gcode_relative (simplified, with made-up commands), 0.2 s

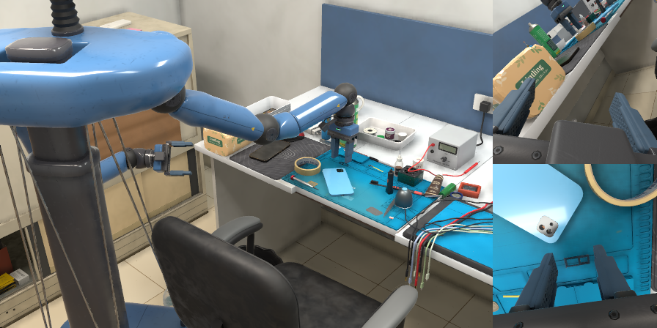R 487 -672 791, -6 2 -100, 56 83 -1, 45. L 468 -134 760, 7 -100 2, -64 -6 -77, 94. Base. Camera -1325 -737 1774, 85 19 -49, 19 -98 -4

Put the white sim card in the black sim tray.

T1 G91 G1 X-11.5 Y-3.7 Z1.1 A-0.1 B-0.3 C0.3 S45.5
